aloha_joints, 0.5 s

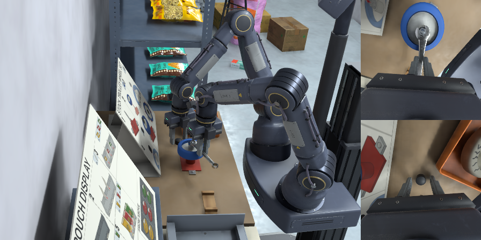R joints -6 24 -4 112 -25 47 90, 413 -211 20, -1 0 -100, -94 -35 1, 47. L joints -27 33 17 102 -27 64 -14, 370 -16 96, 0 1 -100, -95 -30 0, 13. Torso joints 431. Camera 742 1247 1025, -19 -83 -52, -98 19 6
[-0.476, 0.569, 0.299, 1.780, -0.470, 1.116, -0.243, 0.12, -0.106, 0.427, -0.064, 1.961, -0.444, 0.827, 1.575, 0.43, 0.431]

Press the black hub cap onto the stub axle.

[-0.400, 0.602, 0.357, 1.727, -0.510, 1.139, -0.563, 0.00, -0.107, 0.442, -0.070, 1.968, -0.451, 0.804, 1.583, 0.06, 0.431]
